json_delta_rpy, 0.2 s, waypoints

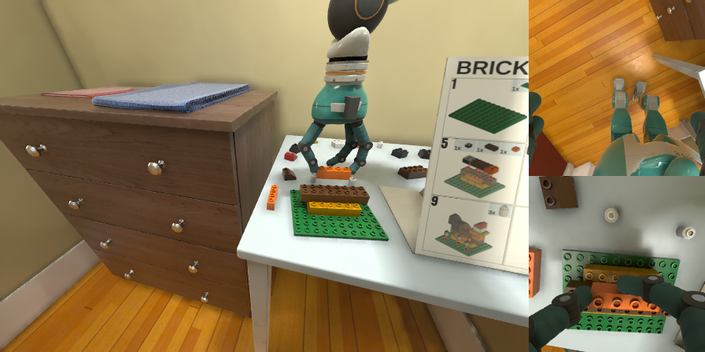R 294 -378 84, -3 -2 -100, -66 -75 4, 38, tips 0 -29 144, 12 8 140, -12 44 147. L 349 132 389, 0 0 -100, 0 -100 0, 126, tips 0 75 145, 12 -74 147, -12 -74 147. Base. Head -46 32. Camera 170 -64 254, 59 -61 -53, -72 -70 0

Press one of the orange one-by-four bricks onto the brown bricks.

{"right": {"position": {"x": 0.0, "y": 0.1, "z": -6.0}, "rotation": {"roll": 0.3, "pitch": -0.1, "yaw": -0.1}, "grip": 0.19, "thumb": {"thumb_x": 0.0, "thumb_y": 26.0, "thumb_z": -9.0}, "index": {"index_x": 0.0, "index_y": -1.0, "index_z": -0.4}, "middle": {"middle_x": 0.0, "middle_y": -41.5, "middle_z": -11.2}}, "left": {"position": {"x": -1.3, "y": -0.3, "z": 0.5}, "rotation": {"roll": -0.2, "pitch": 0.0, "yaw": 0.0}}, "base": {"forward": -0.3, "left": -0.1, "turn_left": 0.0}, "head": {"pan": 0.1, "tilt": 0.0}}
